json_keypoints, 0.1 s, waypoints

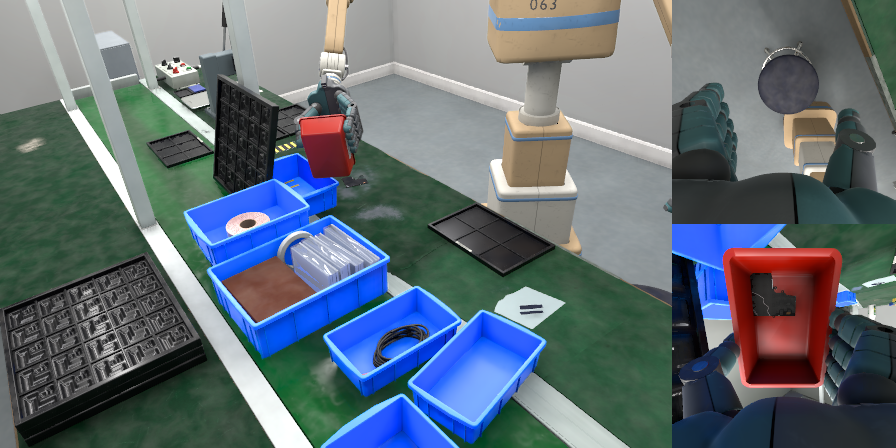R 414 -643 1038, 89 0 -45, 3 100 7, 109, tips 0 -71 180, 43 64 183, 14 64 183, -14 64 183, -43 64 183. L 654 241 958, 0 0 -100, 0 -100 0, 156, tips 0 97 180, 43 -93 183, 14 -93 183, -14 -93 183, -43 -93 183. Camera 1718 -424 1617, -83 -14 -54, -11 99 -9
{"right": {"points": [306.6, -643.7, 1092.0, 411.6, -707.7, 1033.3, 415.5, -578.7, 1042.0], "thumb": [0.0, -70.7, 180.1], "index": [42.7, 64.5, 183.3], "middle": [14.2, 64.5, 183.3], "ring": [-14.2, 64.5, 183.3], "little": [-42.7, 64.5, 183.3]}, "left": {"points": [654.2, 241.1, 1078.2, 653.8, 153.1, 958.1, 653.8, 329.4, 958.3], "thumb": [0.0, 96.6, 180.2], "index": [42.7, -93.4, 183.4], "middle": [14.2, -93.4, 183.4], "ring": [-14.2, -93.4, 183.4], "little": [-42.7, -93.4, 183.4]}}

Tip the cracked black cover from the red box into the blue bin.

{"right": {"points": [269.0, -663.8, 1071.9, 376.1, -730.4, 1029.6, 387.7, -616.3, 1035.2], "thumb": [0.0, -54.8, 181.2], "index": [42.7, 56.7, 183.4], "middle": [14.2, 56.7, 183.4], "ring": [-14.2, 56.7, 183.4], "little": [-42.7, 56.7, 183.4]}, "left": {"points": [654.1, 241.1, 1078.7, 654.0, 153.2, 958.6, 654.1, 329.6, 958.9]}}
